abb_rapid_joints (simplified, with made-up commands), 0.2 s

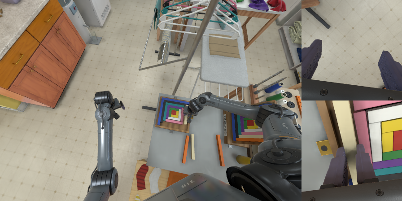R joints 13 57 -54 88 -51 -31 132, 309 -381 956, 0 0 -100, 57 82 0, 18. L joints 16 -5 -18 87 3 -103 16, 502 99 1129, 0 0 -100, 0 100 0, 94. Torso joints 757. Base. Camera 211 -23 1864, 33 -15 -93, -41 -91 0
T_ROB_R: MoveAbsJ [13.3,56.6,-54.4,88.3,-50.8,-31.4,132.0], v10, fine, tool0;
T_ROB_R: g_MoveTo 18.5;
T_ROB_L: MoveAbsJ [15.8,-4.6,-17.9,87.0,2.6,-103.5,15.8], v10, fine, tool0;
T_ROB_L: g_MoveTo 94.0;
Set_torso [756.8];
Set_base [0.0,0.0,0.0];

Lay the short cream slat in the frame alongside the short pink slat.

T_ROB_R: MoveAbsJ [13.2,55.1,-55.0,85.8,-49.0,-31.1,129.9], v50, fine, tool0;
T_ROB_R: g_MoveTo 0.5;
T_ROB_L: MoveAbsJ [15.8,-4.5,-17.8,87.1,2.6,-103.5,15.8], v10, fine, tool0;
Set_base [-0.2,-0.1,0.0];
